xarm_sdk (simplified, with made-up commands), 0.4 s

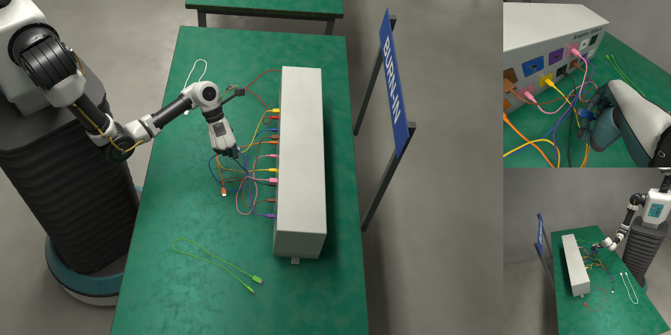R 403 -396 101, 25 -12 -96, -43 -90 0, 4, tips 18 32 107, 18 57 109, 7 45 63, -10 43 55, -22 42 51. Base. Camera -182 -1123 1344, 39 42 -82, 77 -64 3
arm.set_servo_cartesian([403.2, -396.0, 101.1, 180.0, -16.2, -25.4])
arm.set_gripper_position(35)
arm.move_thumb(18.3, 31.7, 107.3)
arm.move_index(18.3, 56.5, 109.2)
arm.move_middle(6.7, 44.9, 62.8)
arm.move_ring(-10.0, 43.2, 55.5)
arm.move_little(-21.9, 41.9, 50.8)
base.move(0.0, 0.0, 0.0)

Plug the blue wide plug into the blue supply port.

arm.set_servo_cartesian([407.9, -400.9, 101.7, 180.0, -16.1, -27.4])
arm.set_gripper_position(0)
arm.move_thumb(16.0, 37.7, 102.3)
arm.move_index(21.3, 43.3, 101.2)
arm.move_middle(6.7, 45.0, 62.8)
arm.move_ring(-10.2, 43.5, 55.2)
arm.move_little(-21.4, 41.9, 50.9)
base.move(-0.1, -0.1, 0.0)
